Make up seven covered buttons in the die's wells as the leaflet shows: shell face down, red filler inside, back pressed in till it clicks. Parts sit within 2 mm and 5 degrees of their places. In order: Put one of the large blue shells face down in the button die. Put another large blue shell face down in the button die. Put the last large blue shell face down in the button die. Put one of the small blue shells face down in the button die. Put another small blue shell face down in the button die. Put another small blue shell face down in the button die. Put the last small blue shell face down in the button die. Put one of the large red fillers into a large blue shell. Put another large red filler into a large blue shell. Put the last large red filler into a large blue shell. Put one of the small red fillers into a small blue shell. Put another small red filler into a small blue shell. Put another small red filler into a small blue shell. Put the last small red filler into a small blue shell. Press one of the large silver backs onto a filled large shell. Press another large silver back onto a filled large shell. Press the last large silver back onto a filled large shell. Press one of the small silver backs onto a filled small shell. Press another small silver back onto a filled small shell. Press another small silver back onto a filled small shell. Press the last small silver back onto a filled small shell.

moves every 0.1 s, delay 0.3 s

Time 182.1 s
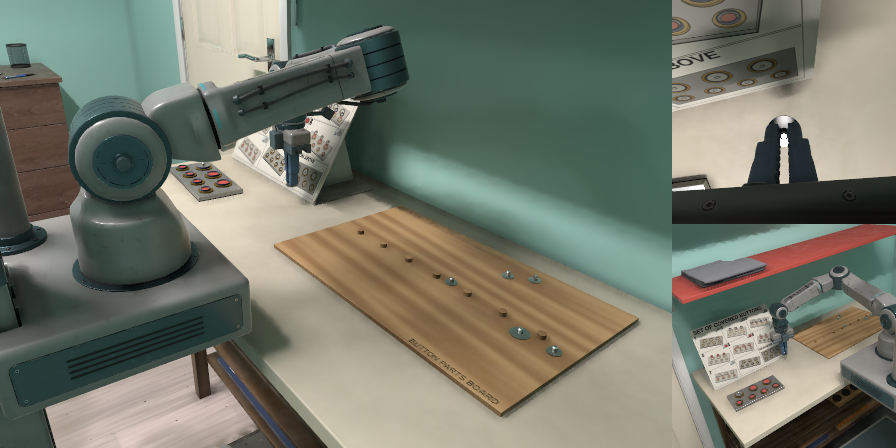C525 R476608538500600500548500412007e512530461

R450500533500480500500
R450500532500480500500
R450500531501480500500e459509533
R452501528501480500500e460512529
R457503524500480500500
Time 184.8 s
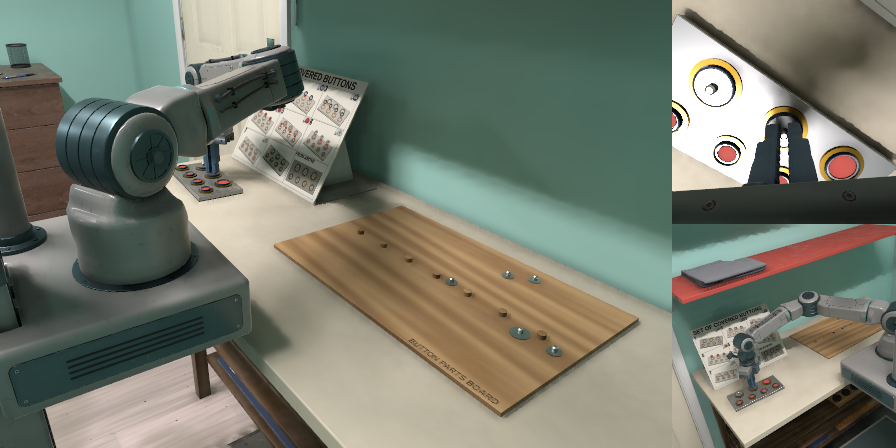C525 R425616573500600500595500468007e472541500

hold
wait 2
R500501499
hold
hold
R500500500
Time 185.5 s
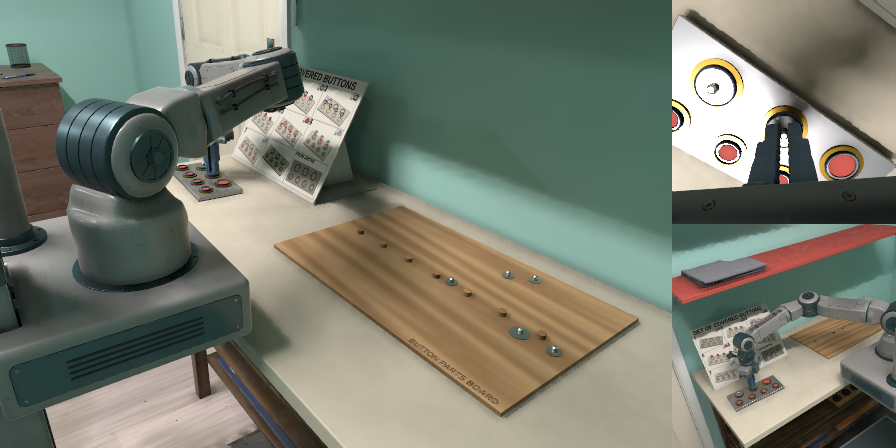C525 R425615573500600500595500468007e472542500

hold
hold
R500500500500499500514
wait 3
R500496500
R500491499
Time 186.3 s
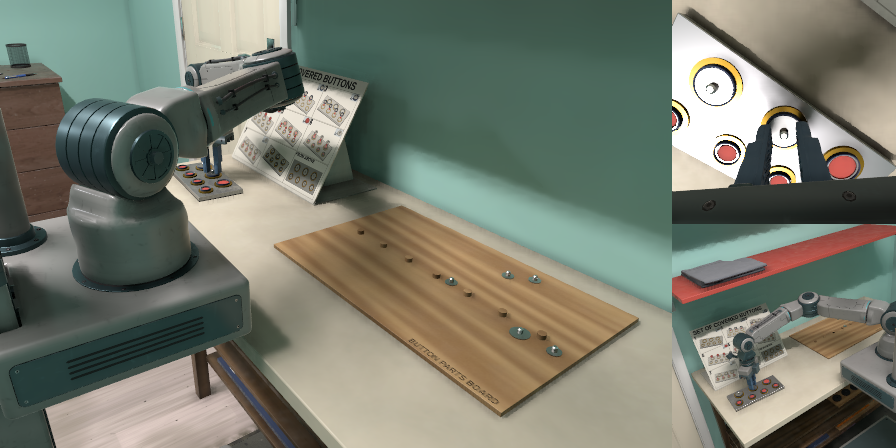C525 R425616573500600500595500469021e472542500

R504486495500501500500
R512485487500503500500
R522487477500505500500e530489483
R531490468500506500500e540488475
R536495462499506500500e544491470
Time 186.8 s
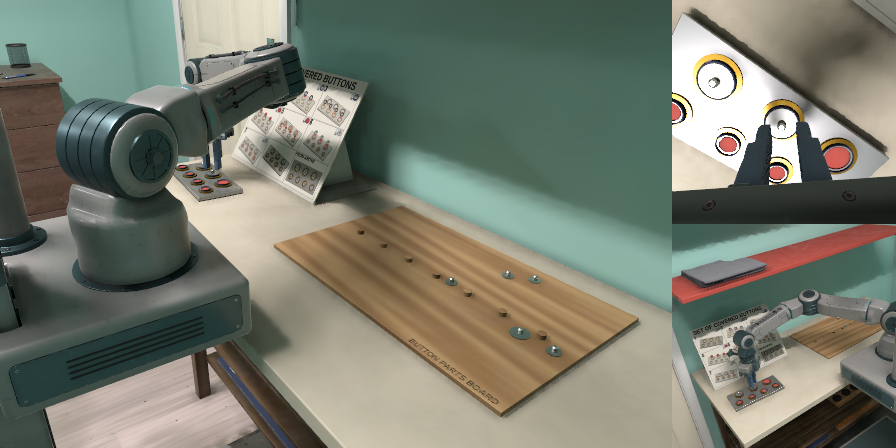C525 R426612571500600500595500468021e473540500

R538498459499507500500e544490466
R539500458499507500500e542492464
R540500457499507500500e540492461
R540500457499507501500e537492459
R539500458500507500500e534492457
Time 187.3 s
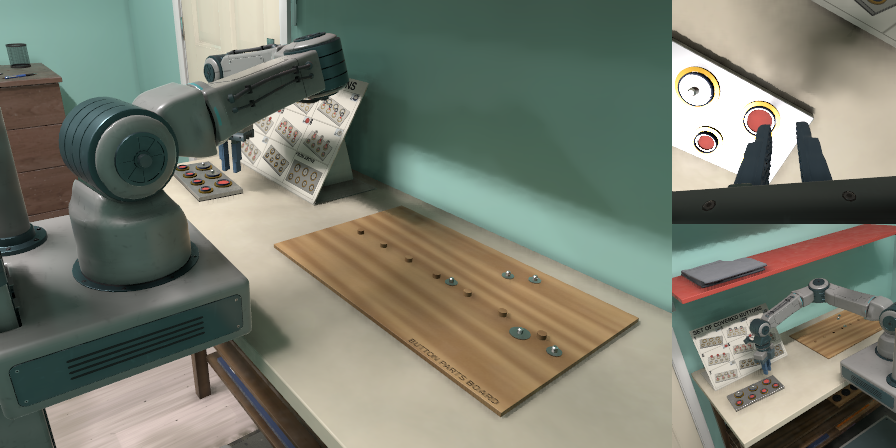C525 R442608553500600501591500458021e492534487

R539501458500507500500e531492455
R539501458499507500500e528492454
R539500458499507500500e525494453
R539500458499507500500e523494450
R539500458499507500500e520494448
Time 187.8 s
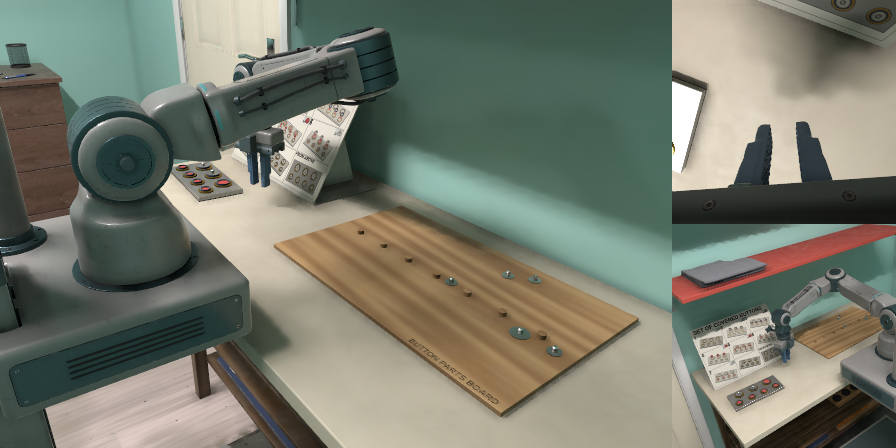C525 R462608531500600501585500447021e511530464

R539500458499507500500e516494448
R539500458500507500500e513495446
R539500458500507500500e510495444
R539500458499507500500e507496445
R538501458499507500500e503497446
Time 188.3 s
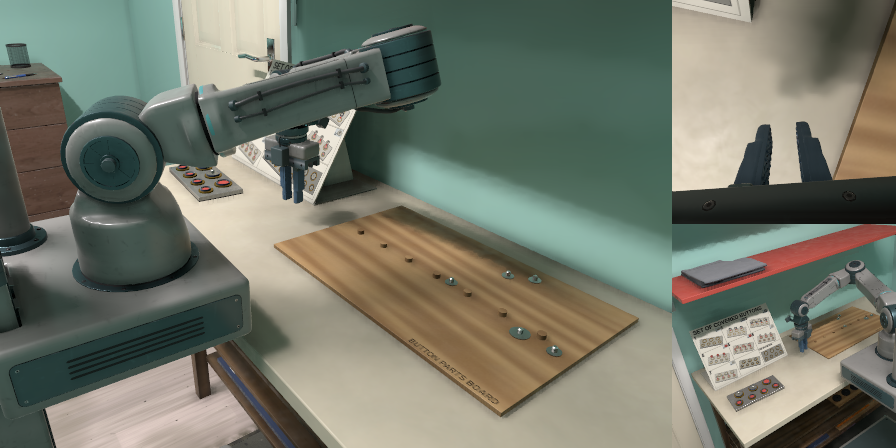C525 R482608509500600500577500437021e521527438

R539500458499507500500e500496445
R539500458500507500500e496496447
R539500458500507500500e493496448
R538500458500507500500e491499450
R539500458499507500500e489499453
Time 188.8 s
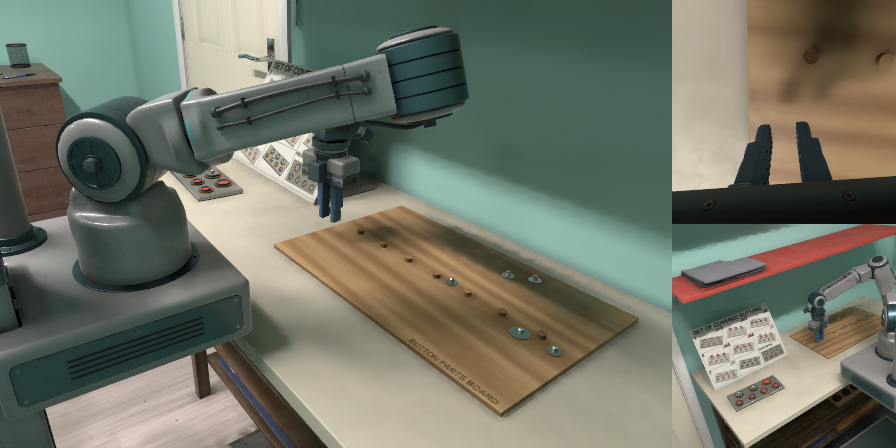C525 R501608487500600500569500427021e524525409

R539500459499507499500e488501457
R539500459500507499500e486501460
R538499459500507500500e485500462
R539500458500507500500e484499465
R539500459500507500500e485502469
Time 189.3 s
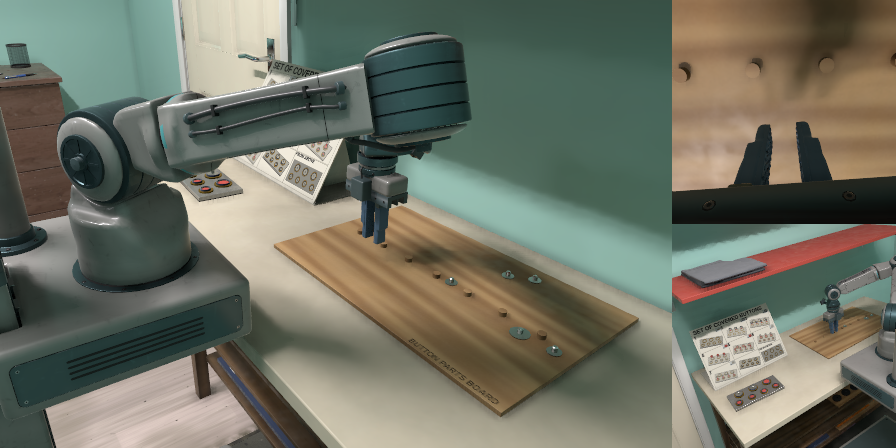C525 R521608465500600500559500419021e519524383

R539500458500507500500e485503471
R539500458499507500500e487504476
R539500458499507499500e488504480
R539500459500507499500e489504482
R538502459500507500500e492506486
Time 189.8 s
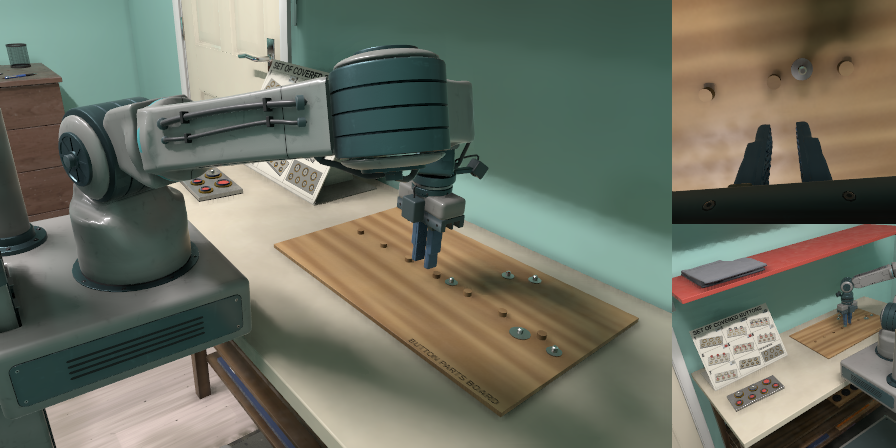C525 R540608443499600501549501413021e510525365

R538505459500507500500e494508488
R536508462500507499500e496510491
R532509466500507499500e498510494
R524509474499506500500e500510497
R517507483499504500500
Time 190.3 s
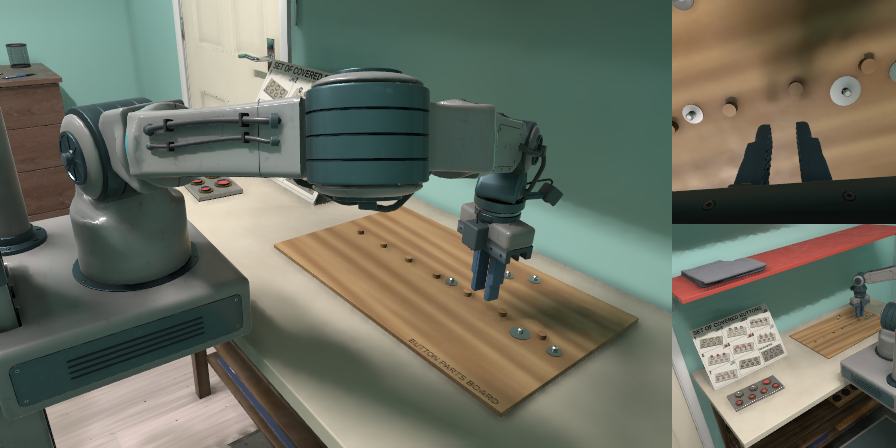C525 R560610421499600501537501407021e505528357

R509504491
R504502496500501499500
hold
hold
hold
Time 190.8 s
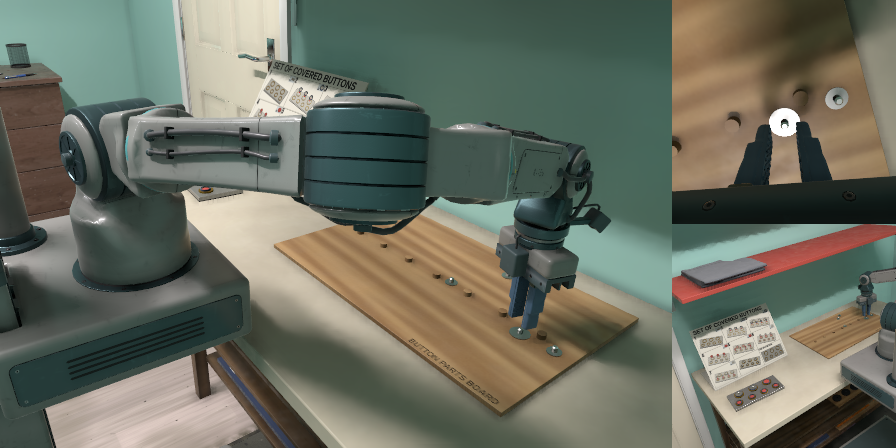C525 R569613410499600500530500405021e505533355

R499504501
R499509501
R500511500
R500509500
R500505500
hold
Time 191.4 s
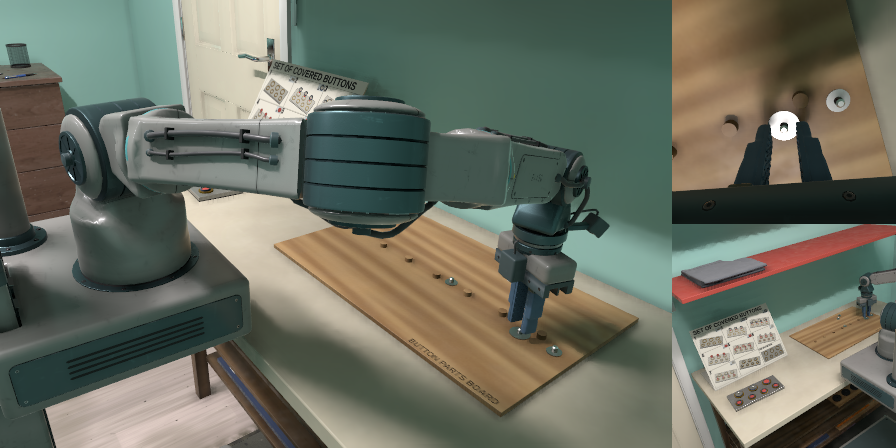C525 R569616411500600500530500405021e505533355

hold
R500500500
R500500500500500500479
hold
hold
hold
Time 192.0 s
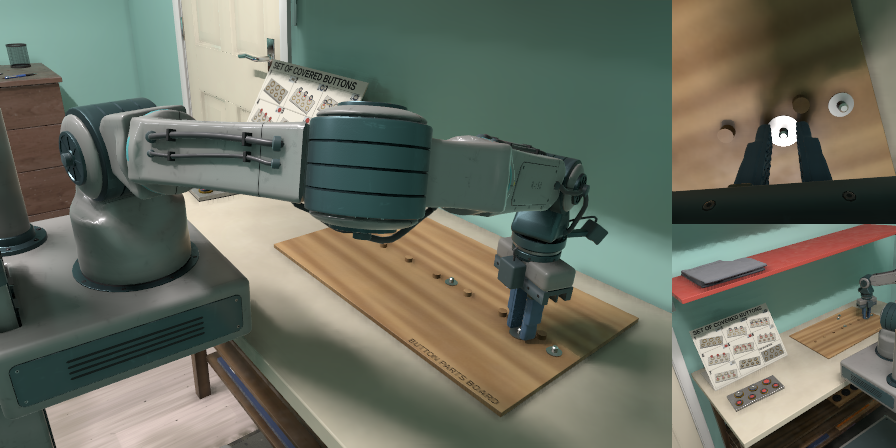C525 R569618410500600500530500405021e506535355

R500499500
R500494500
R499488501
R492483508500498500500e498491500
R484481516500496500500e498491500
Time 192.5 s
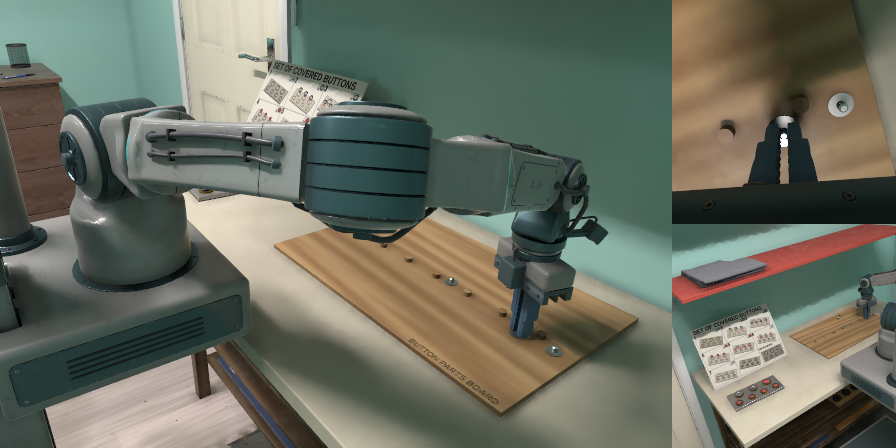C525 R569617410500600500530500405006e506535355

R475484526500494500500e499490502
R468488534500493500500e501487506
R462494539500492501500e504490509
R460498541500492501500e507493512
R459500542500492501500e509495515
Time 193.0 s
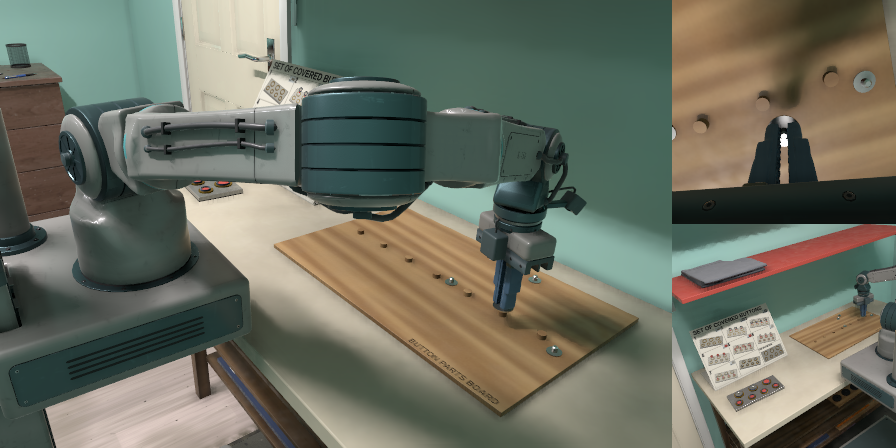C525 R562609418501600500536500407006e505530355

R459500542500492500500e511495519
R459500543500492500500e512496520
R460500542500493501500e514497524
R460501542500493501500e515498528
R460500542501492500500e515498531
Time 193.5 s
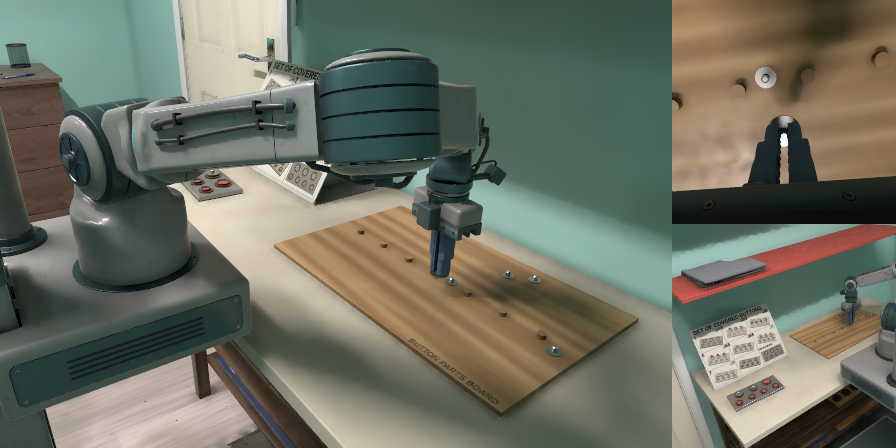C525 R542608440501600499549499413006e508526362

R459500542501492500500e515498534
R459499542500492500500e516499539
R460500542500492501500e515501543
R460500542500492501500e514502545
R460500542500492500500e512503549
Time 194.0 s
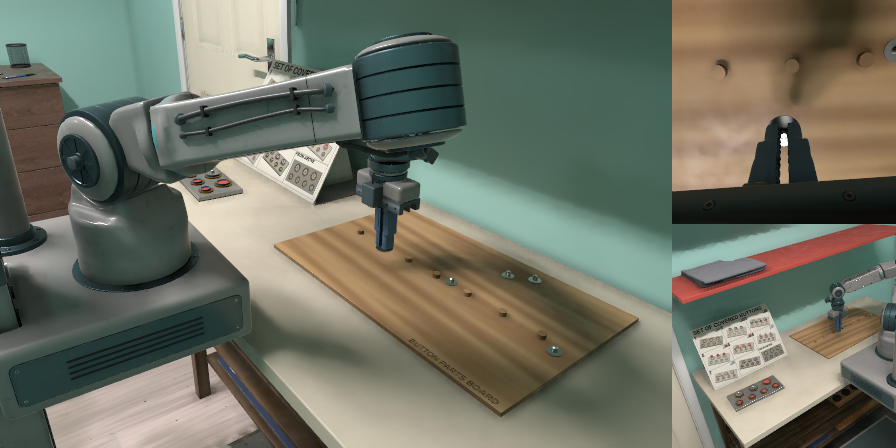C525 R521608462500600500560500420006e516524377

R460500542501492500500e508501553
R460500542501492500500e505500554
R460500542500493500500e503502556
R459500542500493500500e500505558
R459500542500492501500e496504557
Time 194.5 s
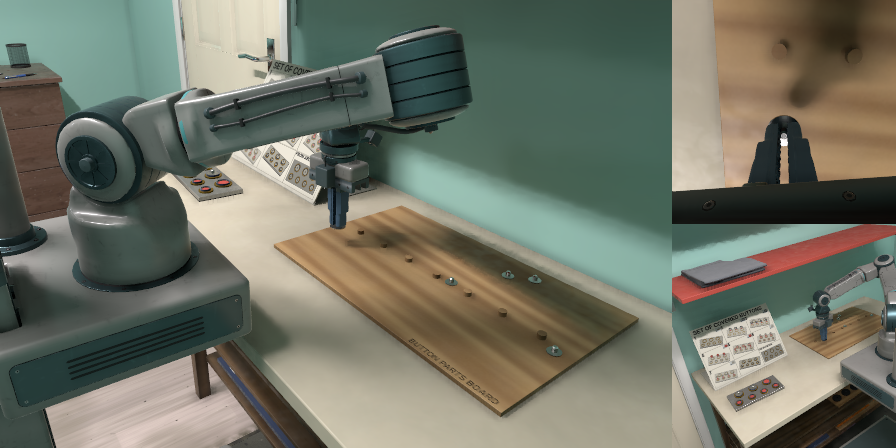C525 R501608485500600500571500429006e523524402

R460499542501492501500e493506555
R460500542501492500500e489506556
R460500542501492500500e485506556
R460500543500492500500e481505556
R460499542500492500500e479505552
